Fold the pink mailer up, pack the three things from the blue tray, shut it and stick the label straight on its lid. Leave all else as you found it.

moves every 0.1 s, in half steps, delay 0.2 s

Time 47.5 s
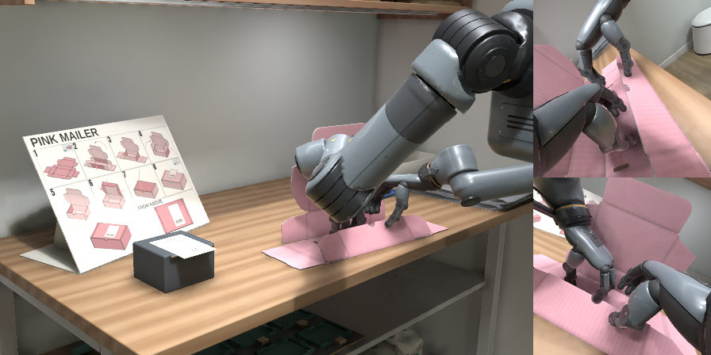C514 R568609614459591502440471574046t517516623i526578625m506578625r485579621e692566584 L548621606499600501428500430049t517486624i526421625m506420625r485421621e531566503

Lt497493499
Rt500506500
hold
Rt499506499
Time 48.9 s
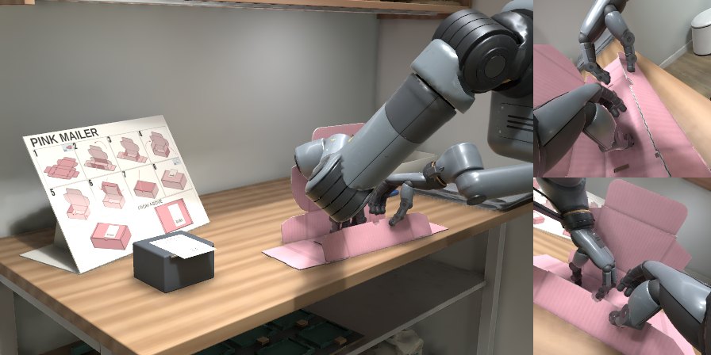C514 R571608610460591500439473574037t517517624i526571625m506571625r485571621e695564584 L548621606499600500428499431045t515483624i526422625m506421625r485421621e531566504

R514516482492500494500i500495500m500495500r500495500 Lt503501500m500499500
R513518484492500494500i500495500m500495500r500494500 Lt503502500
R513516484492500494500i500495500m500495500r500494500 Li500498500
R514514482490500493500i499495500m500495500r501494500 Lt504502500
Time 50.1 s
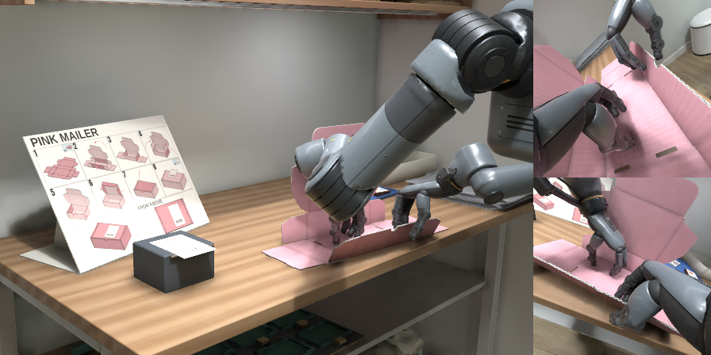C514 R579613601469594490437488577020t517517624i524553625m506554625r487553622e700563583 L548621606499600500427500431046t516484623i526422624m506421624r485421621e531566504

Rt504536488i499482492m500490495 Lt506504501i500496501
Rm500491496r500495499 Lt506505501m500499501
Ri499482492m500490496r500494497
Rt503525490i498481492m500489496 Lm500501500
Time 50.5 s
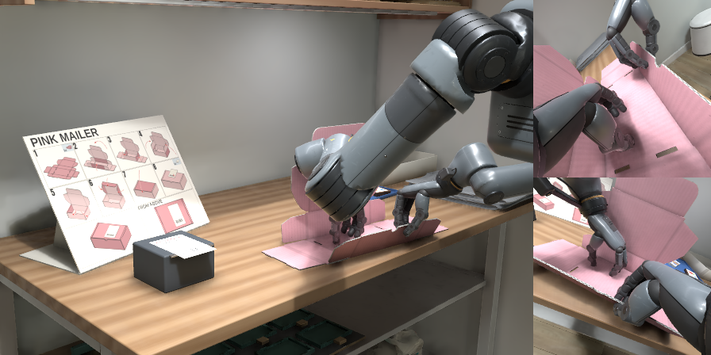C514 R579613601469594490437487577000t517534622i524549623m506551623r487552621e700563583 L548621606499600500427500431047t517485624i526422625m506420624r485421621e531566504

Rr500494497 Li500495501
R498506504493500496500t503526489r500497498 L496514491t502502501
R493512510484500487500e479482532 L496472489
R491516513477500479500 L496430489500494500500t499502500i500497500
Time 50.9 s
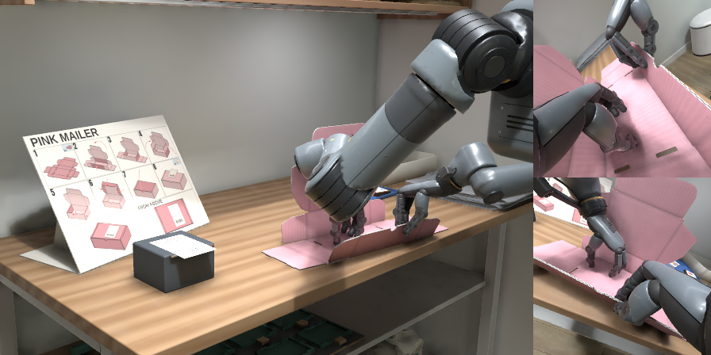C514 R578613601469594489437488577000t517533622i523547624m506549624r487549620e699563584 L548621606499600500428499431051t521488624i526421625m506421625r485421621e530566503

R491518513474500476500t504528488r500499500 L493404487503488499500t497494499i500506499m500502500
R494518512474500476500r500500501 L494420477503482499500t497482497i499513498m500505499e492498462
R495520511474500476500 L492452471504472497500t499471494i499518497m500508499
R495520509478498478500 L489480468504464497500t498502500i500498500m500498500
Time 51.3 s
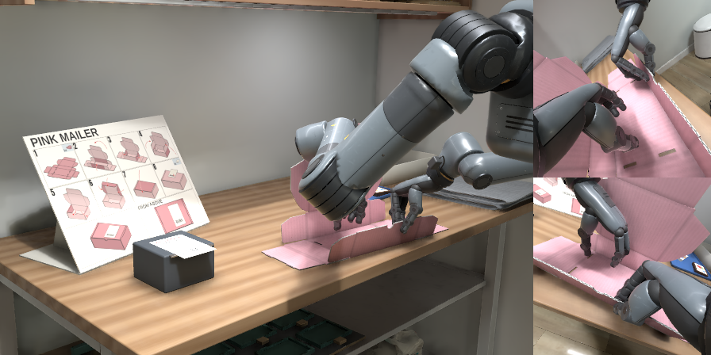C514 R576612603481594473437510577000t517532622i523546623m506548624r487549620e692557593 L547604602499600501433501425044t518483624i526423625m506423624r485421621e527564497

R498524504485498486500 L490494466504462497500
R504526497r500498499 L491498464505462498500
Rr500497499 L492500462505464498500
R507526495 L491500464505464498500
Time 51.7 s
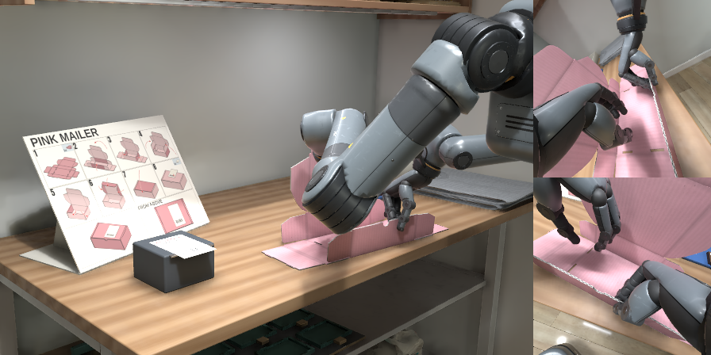C514 R575613605489592463438523575000t517532622i523546623m506547623r487549620e687554597 L545601595500600505457504410044t517483624i526423625m506422624r485421621e531568484

L490500466505462498500
L492500467505464498500
L492500467505464498500
L492500467504462497500
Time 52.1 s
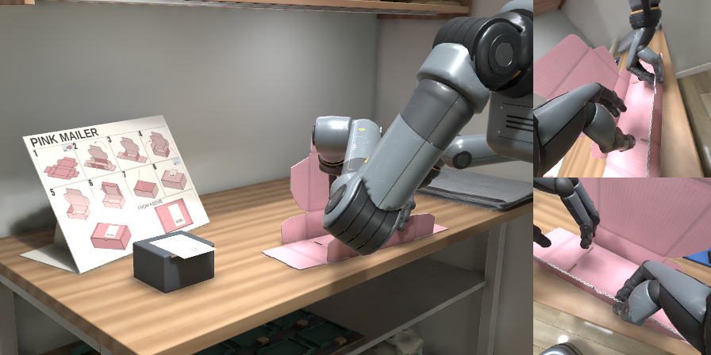C514 R575613605489592463438523575000t517532622i523546623m506547623r487548620e687554597 L543601586500600509483509402047t516485624i526422625m506421624r485421621e539571471

L492500467504464497500
L491500469505468498500
L492500476504474500500
L494500486502480501500
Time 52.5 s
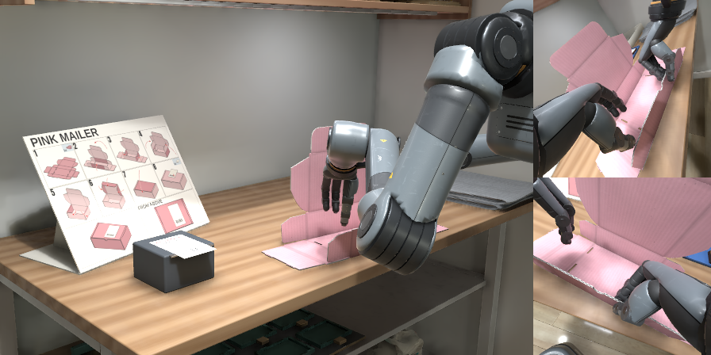C514 R575613605489592463438523575000t517532622i523546623m506547623r487548620e687554597 L542600580499599512507512401047t516485624i526422625m506421624r485421621e551574462

L496502494500490500500
hold
hold
hold
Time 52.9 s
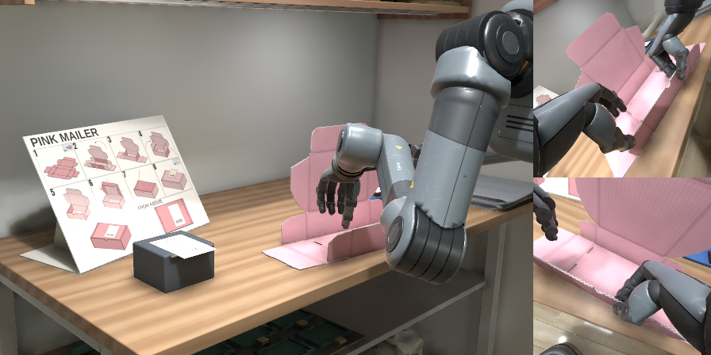C514 R575613605489592463438523575000t517532622i523546623m506547623r487548620e687554597 L541600576497599514519514403047t516485624i526422625m506421624r485421621e556575459

hold
hold
L498504504
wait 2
R506526496 L496530503
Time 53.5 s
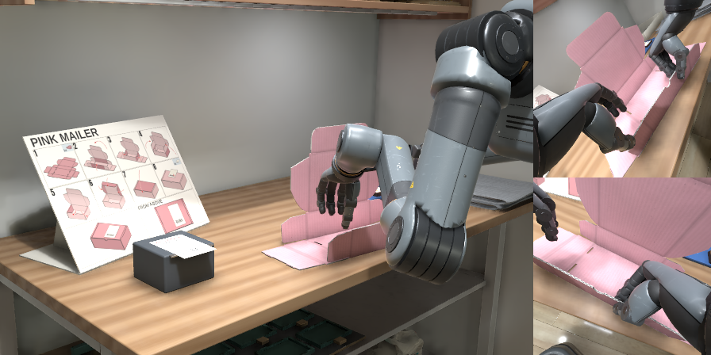C514 R575613605489592463438523575000t517532622i523546623m506547623r487548620e687554597 L541600577497599514519514403047t516485624i526422625m506421624r485421621e556575460

L495558502
L496568500
L493562505
L478538529500506500500
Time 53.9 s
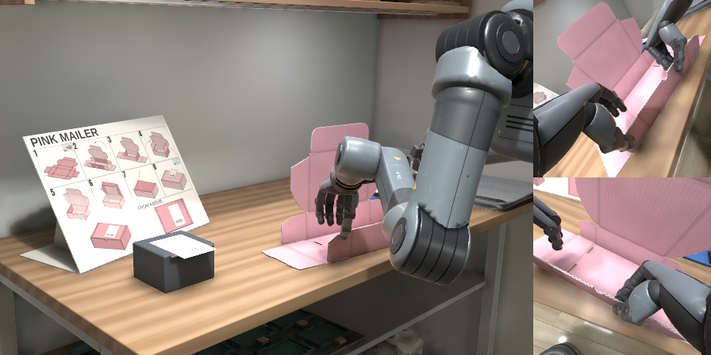C514 R575613605489592463438523575000t517532622i523546623m506547623r487548620e687554597 L540610576497599514519514403047t516485624i526422625m506421624r485421621e558575458

L468514555500512500500
L474502570500520500500
L492500572500526500500
L519500568500528500500
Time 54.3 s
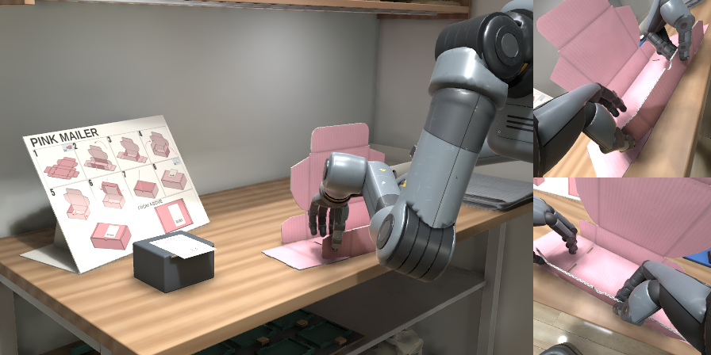C514 R575613605489592463438523575000t517532622i523546623m506547623r487548620e687554597 L536615586498599514510514402049t517486624i526422625m506421624r485421621e549575467

L542500559500528500500
L559500539500526500500
L565502522500524500500t500497500
L555502507500520500500
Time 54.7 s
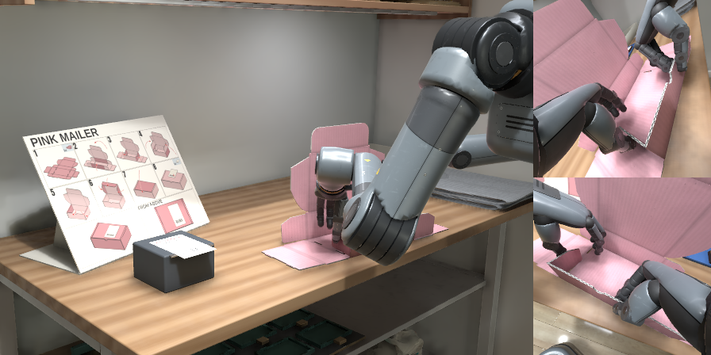C514 R575613605489592463438523575000t517532622i523546623m506547623r487548620e687554597 L546614598501599514488514402049t516487624i526422625m506421624r485421621e542574479

L538502501501514498500t501497500
L519502498
R506526496 L498502499t502498499
L461502498500490500500
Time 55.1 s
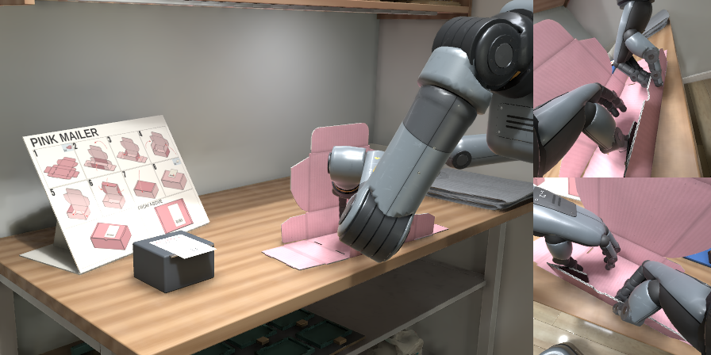C514 R575613605489592463438523575000t517532622i523546623m506547623r487548620e687554597 L553614598503599514479514403047t516485624i526422625m506421624r485421621e542574480

L425502493500480500500
L414504475501486498500t501501500e489488468
L416504458503496499500t500502501
L418504449503498499500t499502501
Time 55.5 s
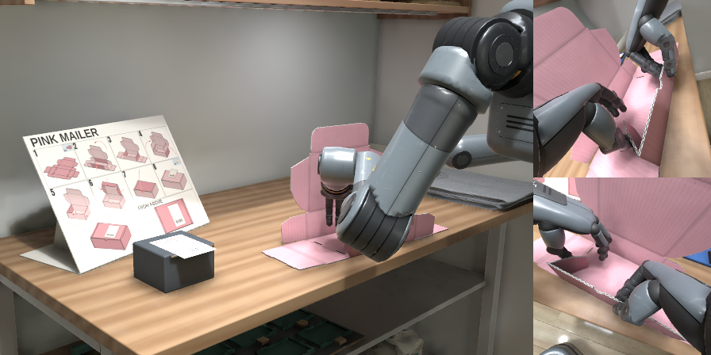C514 R575613605489592463438523575000t517532622i523545623m506547623r487548620e687554597 L540615596502599515488515402046t518483623i526422625m506421624r485421621e540573476

L422502450502496496500
L427502454497486492500
L433502464493478487500
L441502479493474483500
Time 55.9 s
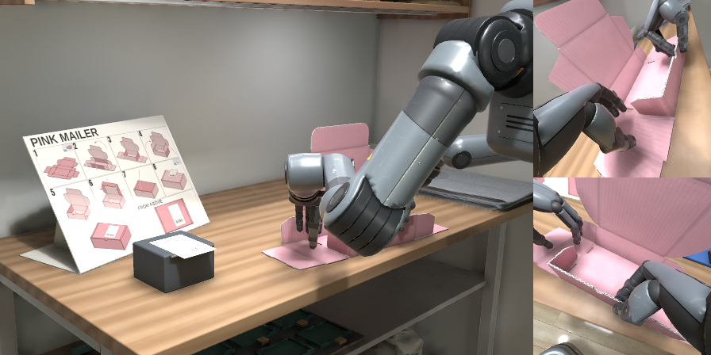C514 R575613605489592463438523575000t517532622i523546623m506547623r487548620e687554597 L522615583505599515496515401048t517485624i526422625m506421624r485421621e535566466

L444502496494474481500
L441506524495476479500
L440508552496480478500
L447510574497486483500
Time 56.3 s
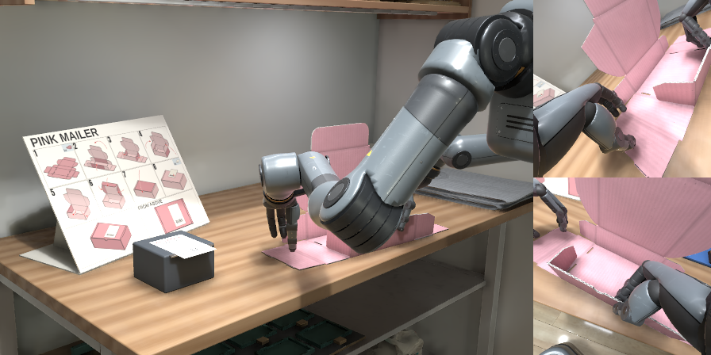C514 R575613605489592463438523575000t517532622i523546623m506547623r487548620e687554597 L510615585517598514516511402048t517485624i526422625m506421624r485421621e533566468

L465510579500494491500
L507504553
L546498519501504503500
L558496482501512512500
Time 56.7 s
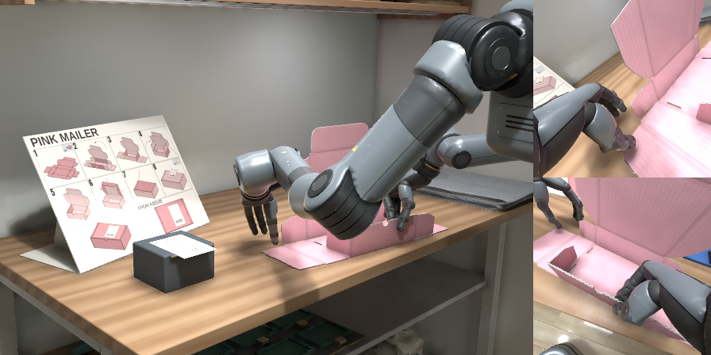C514 R575613605489592463438523575000t517532622i523545623m506547623r487547620e687554597 L507616597524596514520509402048t517485624i526422625m506421624r485421621e530566483

R507526495 L548494462503518517500
L543494464505522521500
L541496476504524522500
L543496490505522525500
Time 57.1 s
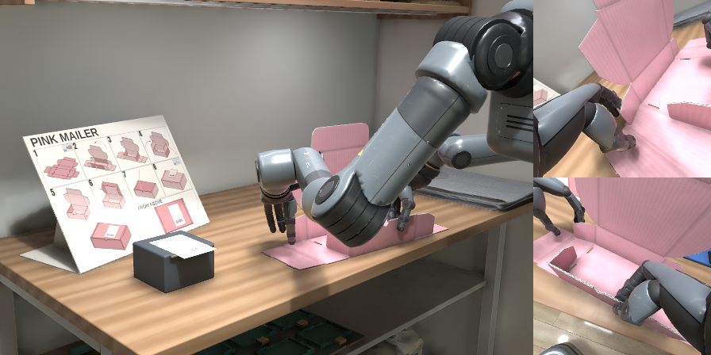C514 R575613605489592463438523575000t517532622i523545623m506547623r487547620e687554597 L517615590512598514506513401048t517485624i526421625m506421624r485421621e532567474

L545498500507520526500
L542498510508520524500
L540498518508520524500
L536500527509518527500i500499500
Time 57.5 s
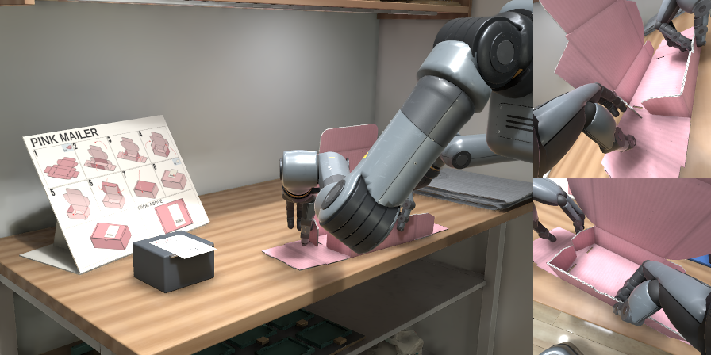C514 R575613605489592463438523575000t517532622i523545623m506547623r487547620e687554597 L526614591495598519487518402047t517485624i526422625m506421624r485421621e534567470

L537504537510516525500
L538516544507512517500
L538524548503506508500
L528518541501502503500
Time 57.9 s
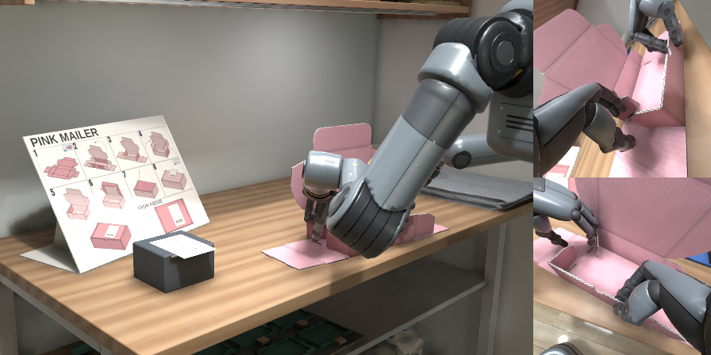C514 R575613605489592463438523575000t517532622i523545623m506547623r487547620e687554597 L533615597483595525475521405047t517485624i526421625m506422624r485421621e538571474

L519508530
L508504515
hold
hold
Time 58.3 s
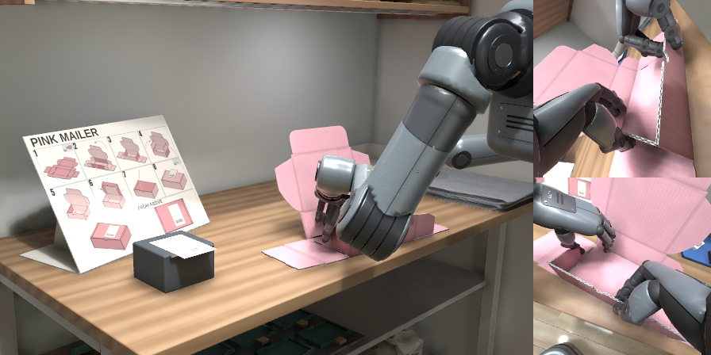C514 R575613605489592463438523575000t517532622i523545623m506547623r487547620e687554597 L538617604482595526474521406048t517485624i526421625m506421624r485421621e541574480

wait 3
L495504502
hold
hold
L499502502
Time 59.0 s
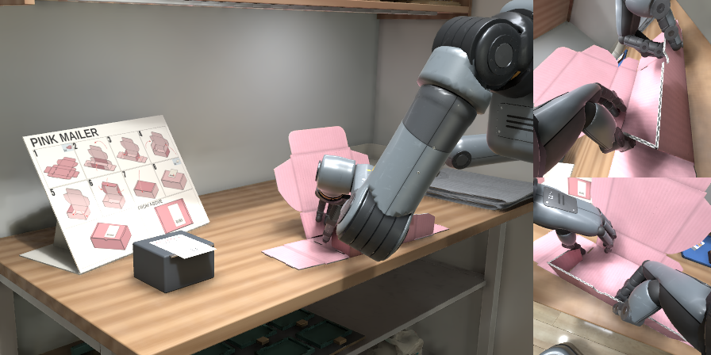C514 R575613605489592463438523575000t517532622i523545623m506547623r487547620e687554597 L537617604482595526474521406048t517485624i526421625m506421624r485421621e541574480

Lr500499501
L498502508
L493502519
L490504524500502500500r500499500
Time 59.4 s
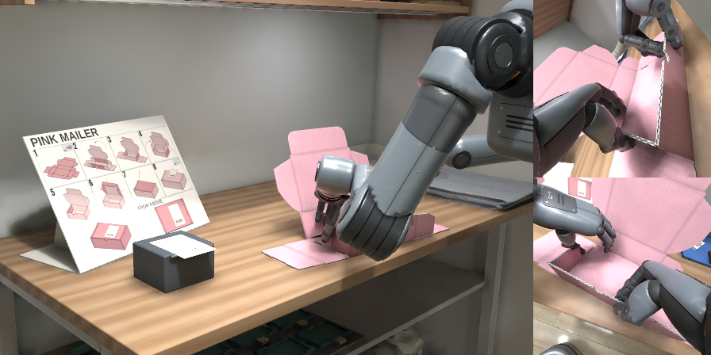C514 R575613605489592463438523575000t517532622i523545623m506547623r487547620e687554597 L537617604482595526474521406048t517485624i526421625m506421624r485421621e541574481

L492502521
L496504512
hold
L498502504
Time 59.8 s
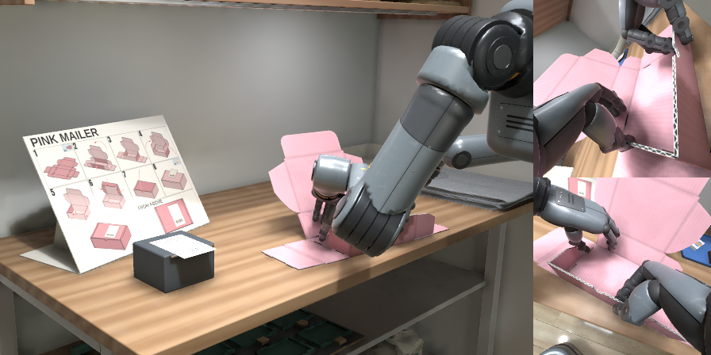C514 R575613605489592463438523575000t517532622i523545623m506547623r487547620e687554597 L536617607482595526473521406048t517485624i526421625m506421624r485422621e540574484

Lr500498499
L484490487499500497500
L458470459498498495500
L445470436495494488500e469472442
